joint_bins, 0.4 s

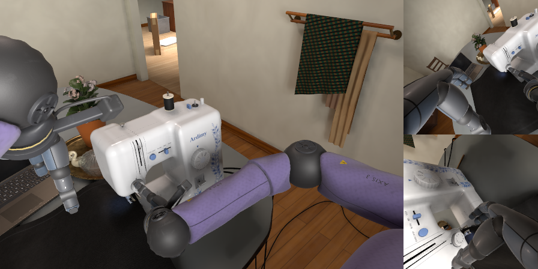R joints 100 4 -97 87 32 -94 -108, 666 -27 164, 100 0 0, 0 -41 -91, 79, tips 17 -7 105, 26 88 107, 7 88 107. L joints 131 33 -78 96 83 -98 62, 560 146 384, 0 0 -100, -100 0 0, 83, tips 17 11 104, 26 -92 107, 7 -92 107. Torso joints 204. Camera 204 178 643, 66 -52 -54, -64 -77 -3

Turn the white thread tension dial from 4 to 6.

131 133 134 177 135 88 147 255 128 128 128 128 128 128 128 128 128 128 128 128 128 128 128 128 255 128 128 128 128 128 128 128 128 128 128
